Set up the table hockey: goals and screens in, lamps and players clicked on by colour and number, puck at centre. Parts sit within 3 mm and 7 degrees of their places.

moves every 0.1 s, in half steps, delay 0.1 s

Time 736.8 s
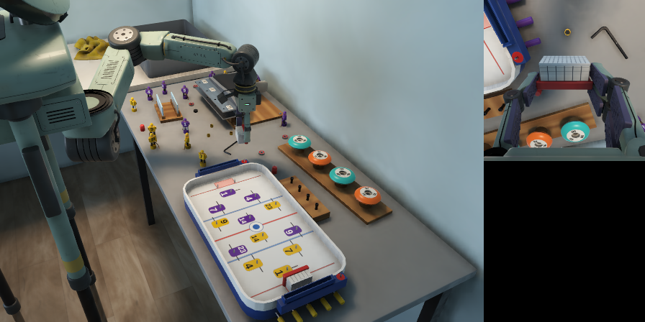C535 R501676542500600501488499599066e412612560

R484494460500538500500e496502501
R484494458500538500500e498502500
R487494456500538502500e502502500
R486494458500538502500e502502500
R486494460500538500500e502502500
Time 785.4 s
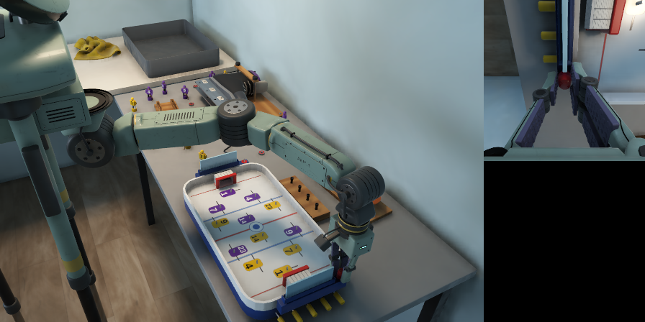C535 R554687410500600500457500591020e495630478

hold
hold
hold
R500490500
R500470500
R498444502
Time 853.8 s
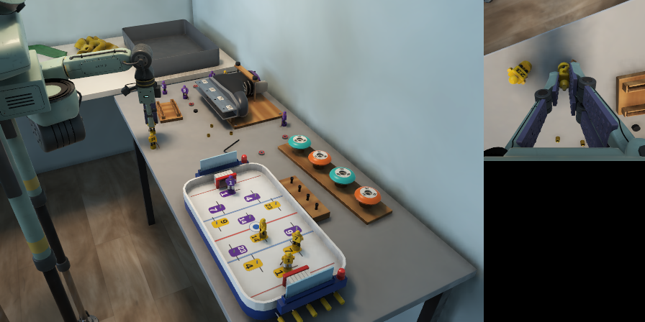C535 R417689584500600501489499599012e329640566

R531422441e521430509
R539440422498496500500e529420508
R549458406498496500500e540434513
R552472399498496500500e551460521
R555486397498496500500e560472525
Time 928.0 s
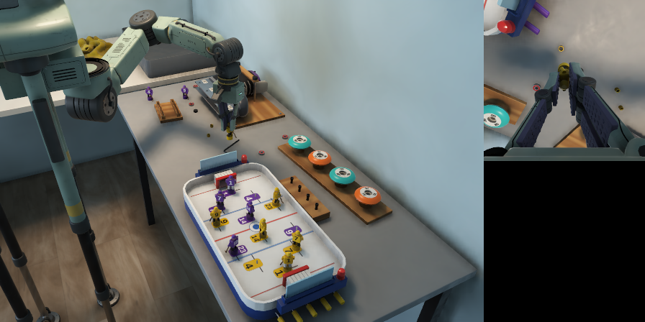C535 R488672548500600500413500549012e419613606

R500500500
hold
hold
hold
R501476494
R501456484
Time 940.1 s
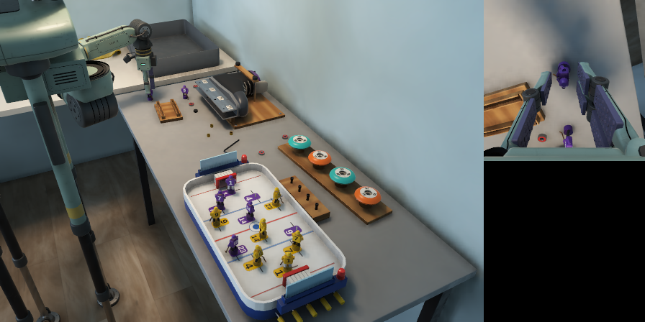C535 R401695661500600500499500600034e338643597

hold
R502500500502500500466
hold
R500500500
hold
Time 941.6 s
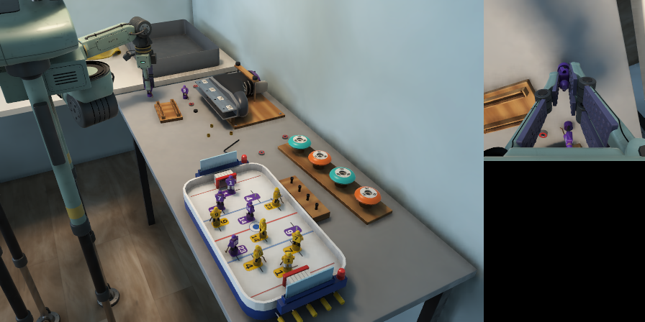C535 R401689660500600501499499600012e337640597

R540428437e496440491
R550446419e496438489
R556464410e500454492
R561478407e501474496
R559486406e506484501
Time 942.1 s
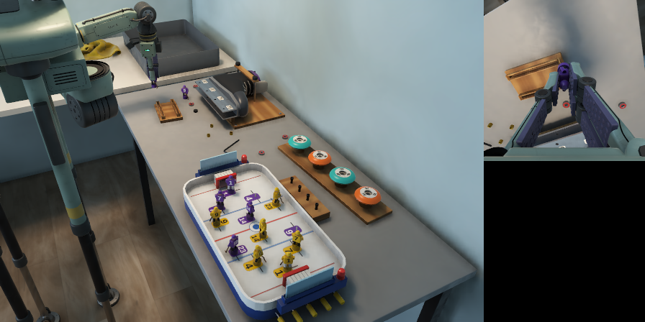C535 R412673643499600502499498600012e337627595

R559492404e513488507
R561494405e520490512
R561496405e525488516
R561496405e531482517
R562496401e539476519
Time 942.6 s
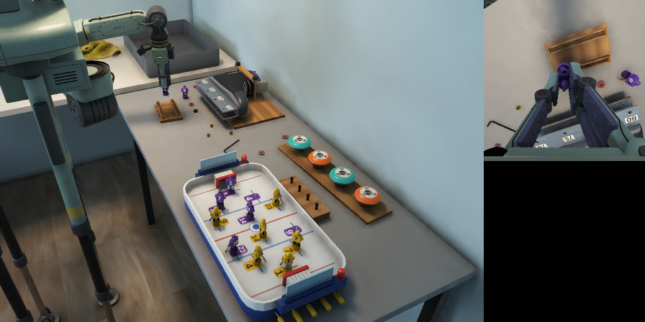C535 R427670619499600502499498600012e341623597

R562494403e546478522
R561494407e552476523
R561494405e562476526
R562494403e572480528
R562494403e582490530
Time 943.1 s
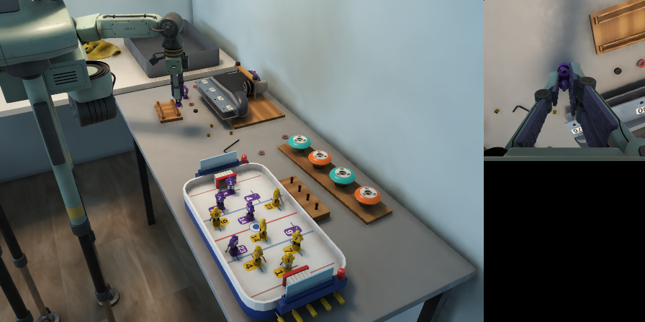C535 R443669594499600501499499600012e354616602

R561496407e587484525
R561494405e592472518
R562494403e600466511
R562494403e608480511
R561494407e615494508
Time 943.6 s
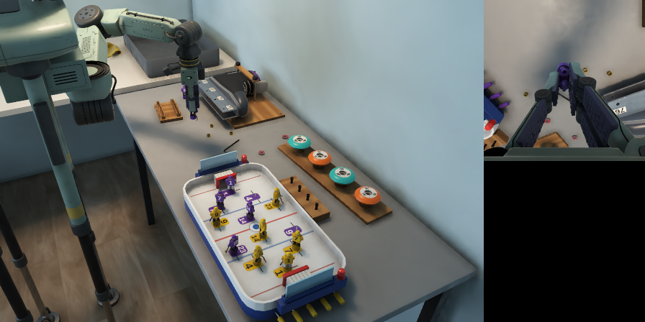C535 R458667569499600501499499600012e377609607

R561494405e623512506
R562494403e624506494
R561494405e626512486
R559494406e622510477
R561496405
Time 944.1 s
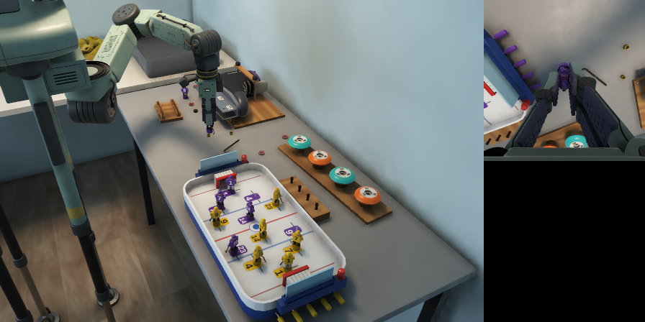C535 R475665541499600501499499600012e417610605

R561496407
R559492406e605502449
R559494406e606516443
R562496403
R561502405
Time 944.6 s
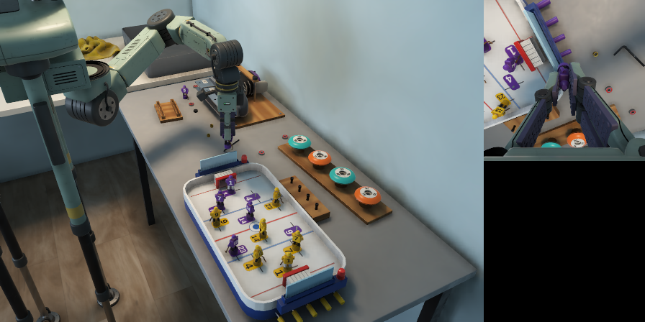C535 R489664519499600501499499600012e440610593

R561508405498500498500
R558524412e569504427
R554542418e562512429
R543556434e551524443
R530566455e537532463
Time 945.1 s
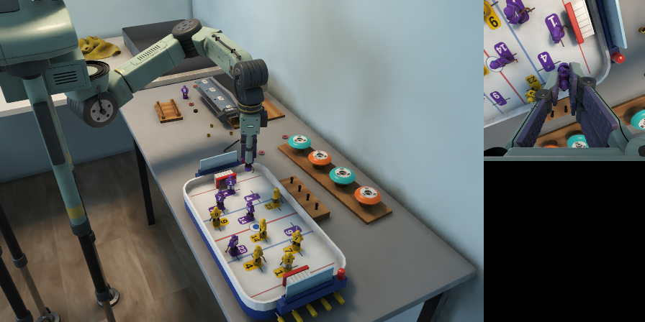C535 R504669495499600501499499600012e461612573

R517564477e520528484
R508548493
R502526500
R502512502
hold
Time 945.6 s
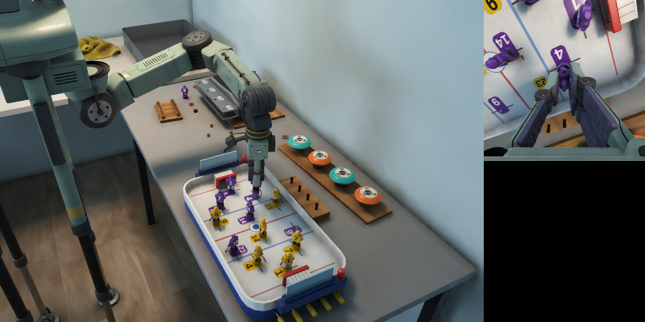C535 R508682488500600500499500600012e466618568

hold
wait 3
R500496500
hold
hold
hold
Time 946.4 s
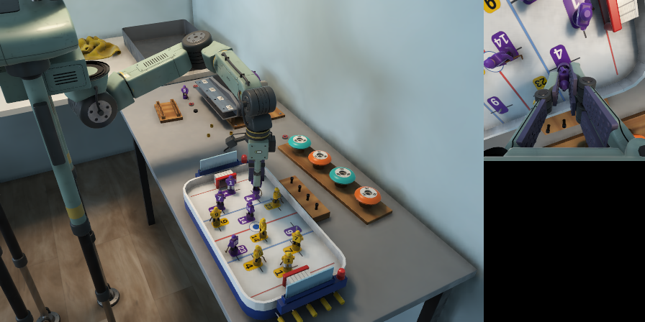C535 R509682489500600500499500600012e466618568

hold
R500498500
hold
R498498500
R496500501
R496504501
R498508500
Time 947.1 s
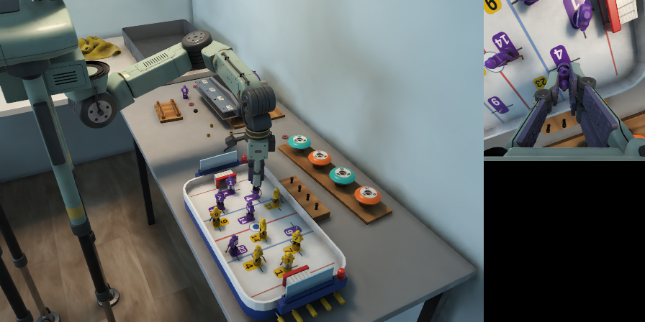C535 R508681489500600500499500600012e466618568

R498510498
R500510498
R500510500
R500510500
R500512500
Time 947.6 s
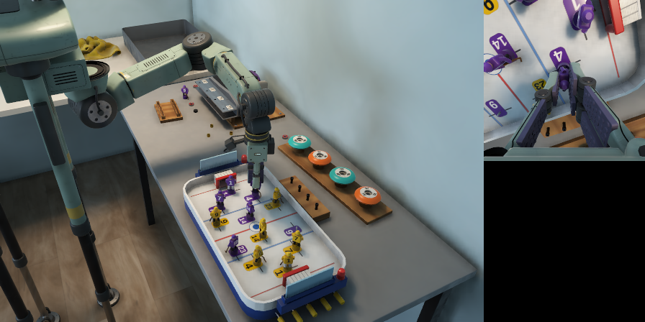C535 R508684489500600500499500600012e466619569

R498512500
R498510500
R498510500
R498514500
R498516500
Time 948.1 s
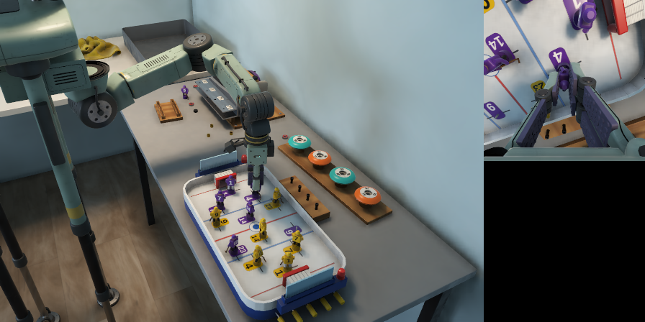C535 R508686489500600500499500600012e467620569

hold
R500502500500500500500
hold
hold
hold
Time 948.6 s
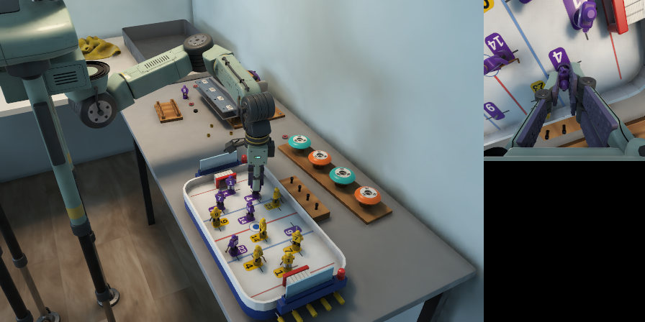C535 R508686489500600501499499600012e467620568

hold
hold
R498502500498500500514
hold
hold
hold
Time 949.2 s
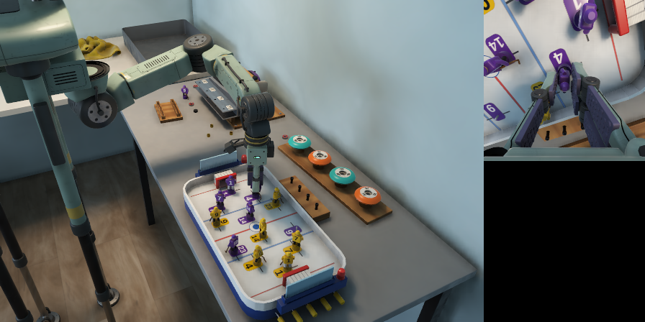C535 R508686488500600500499500600023e467621569

R500498500
R500484502
R500464502
R498440510
R491422521500500500508e479462514
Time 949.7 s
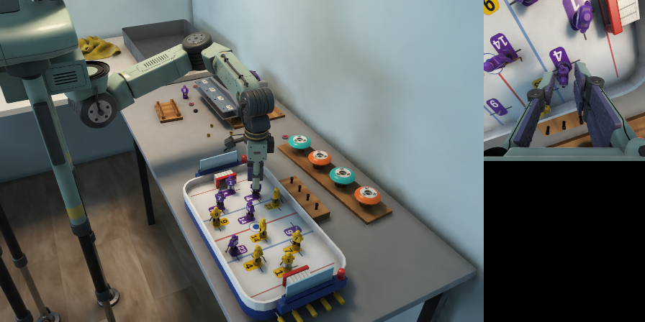C535 R508679489500600500499500600026e465618569

R481432549e464464535
R469452579e446476562
R460476600500502502500e432492579
R457492605e425504582
R454502609502502502500e419512581
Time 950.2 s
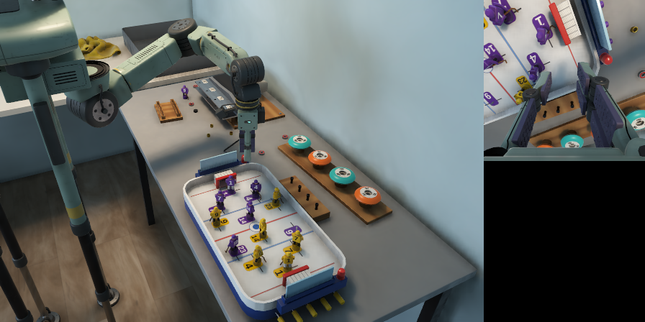C535 R501668506501600500500500600034e455612581

R456504609e414514576
R456506609500502500500e409518571
R456504609500502500500e404518565
R454504609502502502500e402520559
R454504609502502502500e402520548
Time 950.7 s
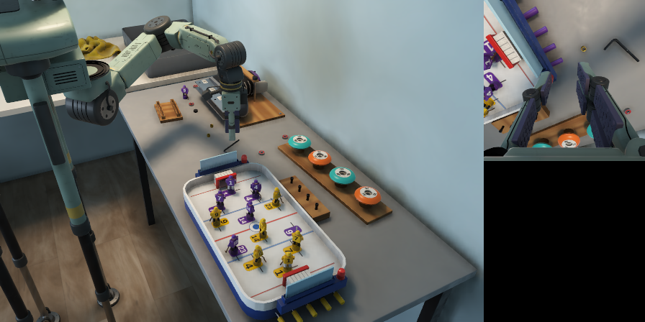C535 R488669537501600500501500600034e427617603

R457506607e401522540
R456504611500502502500e398524535
R457504607500504502500e402526528
R457504605e406520519
R457504607502502500500
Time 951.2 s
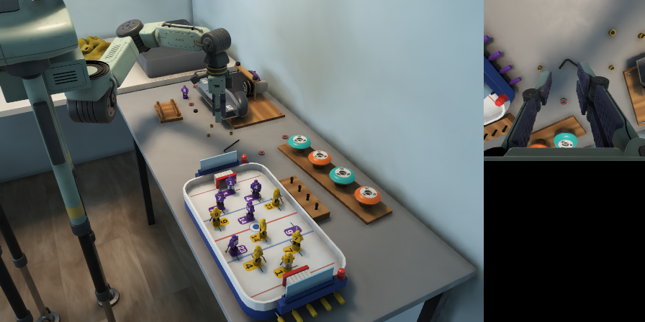C535 R477670565500600499504501600034e401624612

R457502607e407496503
R457504607502502500500e407484496
R457504607502502500500e422494493
R456504609e428514495
R456502609500502500500e438514493
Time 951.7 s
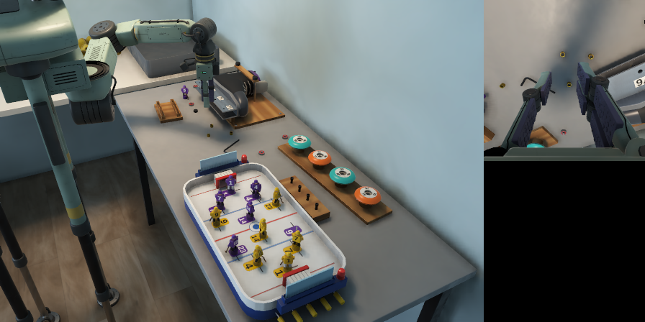C535 R467671591500600499505501600034e382624612

R457504607
R457504605502502500500e453502490
R457504607502502500500e456478484
R457502607502502500500e466478487
R456502611502502500500e477498493
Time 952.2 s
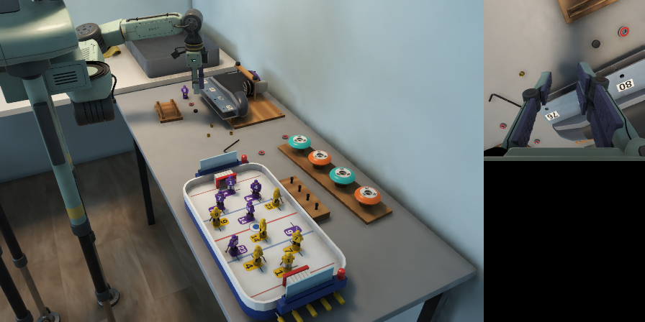C535 R456672619500600499507501600034e368625610

R457504605e484506497
R457504607502502500500e488508497
R457504605502502500500e500510502
R457512605502502500500e503508503
R459524604500502500500
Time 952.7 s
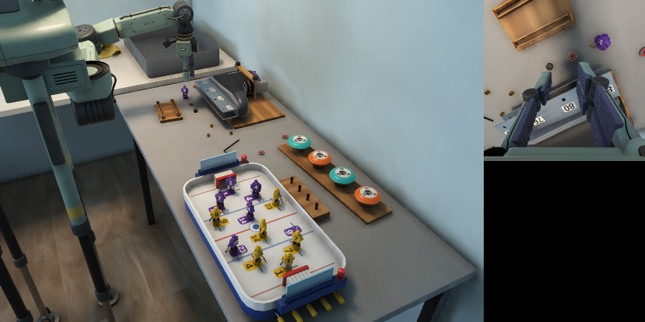C535 R443673649500600499509501600034e364627609

R467540585
R477558560
R489558532
R497548512e500516502
R503528503e498506500
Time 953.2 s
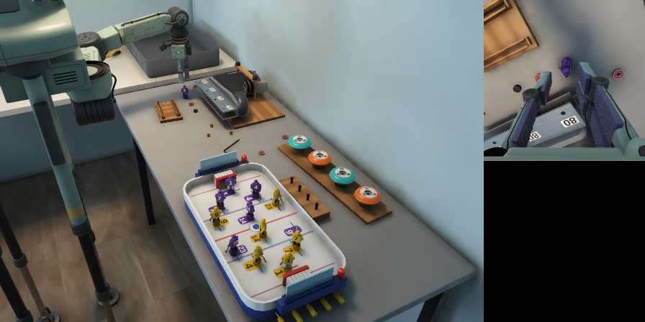C535 R438684663500600498510502600034e366633610

R502510500502500500500e498504500
Re500502500
hold
hold
R502512500502496500500
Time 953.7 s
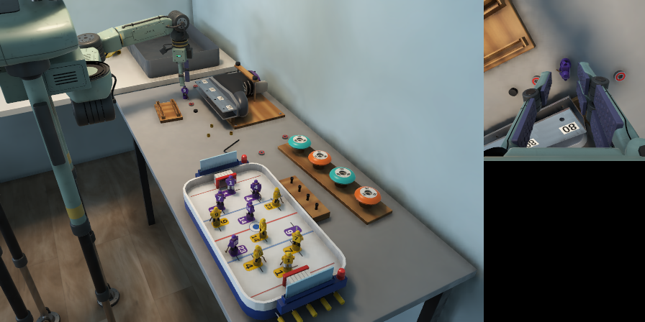C535 R438687663500600499510501600034e366634610

R504526501502492500500
R502536500
R502534500500496500500
R500526500
R500516500
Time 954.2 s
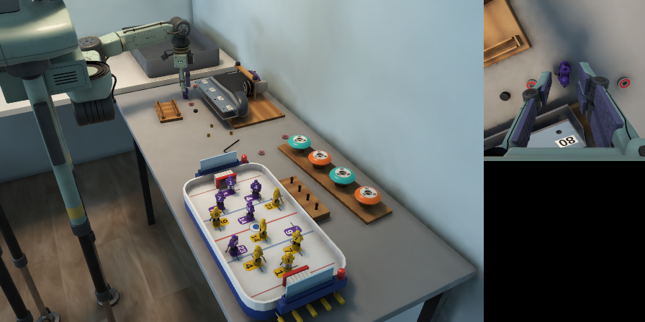C535 R438693664500600500505500600034e366637611

R500508500
hold
hold
R500500500500500500466
hold
hold
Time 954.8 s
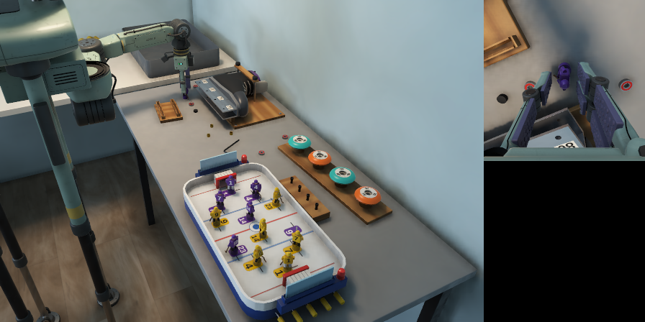C535 R438695664500600500505500600033e365638611

hold
hold
hold
hold
hold
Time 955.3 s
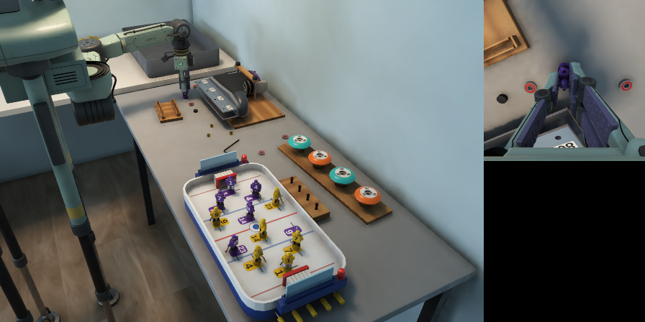C535 R438695664500600500505500600013e365638611

hold
hold
R500488500
R500470498
R504444491e500468498
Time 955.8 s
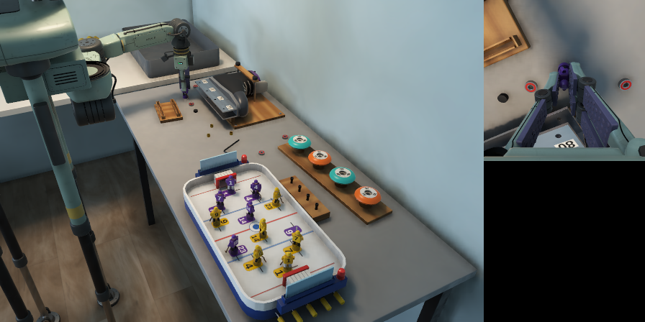C535 R438693664500600500505500600012e365638611

R511424476e499456496
R522414454e501454496
R531428433e495462493
R541446415e501470496
R545466403e499478496
